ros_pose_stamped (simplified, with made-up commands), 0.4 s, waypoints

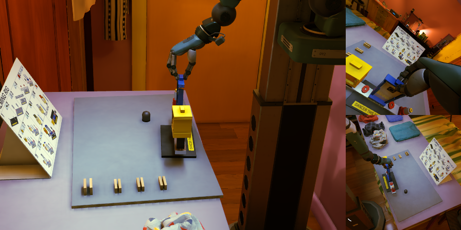R 47 -439 260, 5 -5 -100, -14 -99 5, 9, tips 15 34 125, 23 57 126, 6 59 125. Base. Camera 1515 -644 885, -88 11 -46, 11 99 4
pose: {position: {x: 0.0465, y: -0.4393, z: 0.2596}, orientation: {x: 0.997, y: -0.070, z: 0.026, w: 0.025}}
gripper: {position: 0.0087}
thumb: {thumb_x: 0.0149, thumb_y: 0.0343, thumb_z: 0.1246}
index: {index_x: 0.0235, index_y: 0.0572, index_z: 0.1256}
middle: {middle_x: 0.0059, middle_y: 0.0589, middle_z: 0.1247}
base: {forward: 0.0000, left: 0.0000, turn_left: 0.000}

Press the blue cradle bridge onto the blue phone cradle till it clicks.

pose: {position: {x: 0.0468, y: -0.4405, z: 0.2558}, orientation: {x: 0.998, y: -0.063, z: 0.021, w: 0.019}}
gripper: {position: 0.0000}
thumb: {thumb_x: 0.0173, thumb_y: 0.0465, thumb_z: 0.1211}
index: {index_x: 0.0221, index_y: 0.0495, index_z: 0.1228}
middle: {middle_x: 0.0057, middle_y: 0.0545, middle_z: 0.1229}
base: {forward: -0.0002, left: 0.0000, turn_left: 0.000}
